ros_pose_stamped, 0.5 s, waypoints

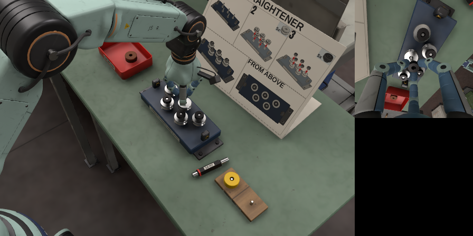R 558 -35 100, -1 0 -100, -96 29 1, 20, tips 0 -18 146, 16 9 146, -16 9 146. Base. Camera 108 -456 876, 41 40 -82, 70 -72 -1
pose: {position: {x: 0.5580, y: -0.0352, z: 0.0999}, orientation: {x: 0.597, y: -0.803, z: -0.003, w: 0.001}}
gripper: {position: 0.0201}
thumb: {thumb_x: 0.0000, thumb_y: -0.0184, thumb_z: 0.1455}
index: {index_x: 0.0158, index_y: 0.0089, index_z: 0.1455}
middle: {middle_x: -0.0155, middle_y: 0.0086, middle_z: 0.1457}
base: {forward: 0.0000, left: 0.0000, turn_left: 0.000}

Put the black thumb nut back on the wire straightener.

pose: {position: {x: 0.5646, y: -0.0363, z: 0.0949}, orientation: {x: 0.612, y: -0.791, z: -0.001, w: -0.001}}
gripper: {position: 0.0056}
thumb: {thumb_x: 0.0000, thumb_y: -0.0114, thumb_z: 0.1425}
index: {index_x: 0.0073, index_y: 0.0029, index_z: 0.1409}
middle: {middle_x: -0.0082, middle_y: 0.0040, middle_z: 0.1423}
base: {forward: -0.0002, left: -0.0001, turn_left: 0.000}
